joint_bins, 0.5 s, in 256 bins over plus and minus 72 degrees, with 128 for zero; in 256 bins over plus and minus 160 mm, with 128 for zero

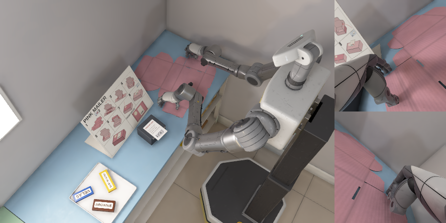R joints 24 11 3 53 13 -18 -10, 757 -374 792, 38 -8 -92, 93 6 37, 0, tips 22 48 87, 18 54 135, 7 47 80, -11 43 71. L joints 32 8 -60 70 -1 -72 82, 621 7 799, -7 -2 -100, -97 -24 7, 76, tips 11 -6 134, 25 -97 136, 7 -99 135, -11 -98 131. Torso joints 890. Base. Camera -19 916 2527, 31 -43 -85, -80 -60 1

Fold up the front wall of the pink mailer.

112 117 136 153 110 119 133 0 128 128 128 128 126 128 128 128 128 128 128 128 120 137 125 145 126 125 126 185 128 128 128 128 128 128 128 129 129 128 128 128 129 128 128 128
